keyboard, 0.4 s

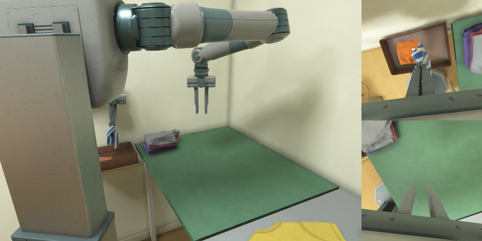R 89 343 1120, 0 100 0, 99 0 -15, 31. L -387 443 1250, -13 99 -5, 94 14 31, 3. Base. Camera 1414, -1 33 94, 100 3 0

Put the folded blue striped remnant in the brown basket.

L> a15 f39 s4 k1 q3 j3 x3
